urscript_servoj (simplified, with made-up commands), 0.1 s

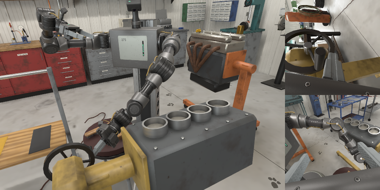R joints 91 40 -44 101 -68 42 -105, 476 -102 1205, -16 91 -38, 97 21 10, 110. L joints 83 8 -139 61 9 -36 -154, 808 86 774, 91 -25 -33, -27 26 -93, 0. Torso joints 633. Camera 1243 499 1319, -83 -33 -44, -35 94 -4
right: servoj([1.5834, 0.6903, -0.7722, 1.7621, -1.1826, 0.7255, -1.8288])
right: rq_move(0)
left: servoj([1.4491, 0.1347, -2.4187, 1.0623, 0.1638, -0.6275, -2.6799])
left: rq_move(255)
set_torso([0.633])

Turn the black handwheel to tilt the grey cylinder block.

left: servoj([1.4773, 0.1446, -2.4084, 1.0970, 0.1441, -0.6351, -2.6772])
